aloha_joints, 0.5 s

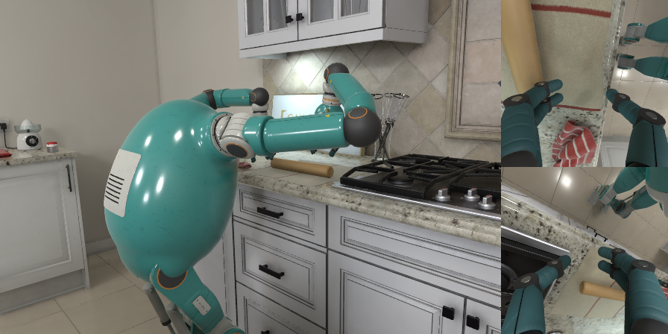R joints 69 88 -12 124 -61 105 118, 354 -268 1046, -4 20 -98, -56 81 19, 40, tips 0 -29 146, 12 28 147, -12 28 147. L joints 114 60 -71 121 -75 90 -90, 390 93 979, 0 0 -100, -100 -4 0, 64, tips 0 41 145, 12 -40 146, -12 -40 147. Torso joints 421. Base. Camera -585 -1148 1242, 58 79 -19, 80 -60 -3
[1.997, 1.043, -1.243, 2.113, -1.312, 1.579, -1.577, 0.51, 0.000, 0.041, 0.145, 0.012, -0.040, 0.146, -0.012, -0.040, 0.147, 1.197, 1.531, -0.218, 2.166, -1.069, 1.836, 2.061, 0.32, 0.000, -0.029, 0.146, 0.012, 0.028, 0.147, -0.012, 0.028, 0.147, 0.421, 0.000, 0.000, 0.000]

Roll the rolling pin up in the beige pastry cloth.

[1.995, 1.044, -1.243, 2.113, -1.313, 1.578, -1.578, 0.51, 0.000, 0.041, 0.145, 0.012, -0.040, 0.146, -0.012, -0.040, 0.146, 1.535, 1.361, -0.672, 2.159, -1.188, 1.722, 1.760, 0.32, 0.000, -0.029, 0.146, 0.012, 0.028, 0.147, -0.012, 0.028, 0.147, 0.421, 0.000, 0.000, 0.000]
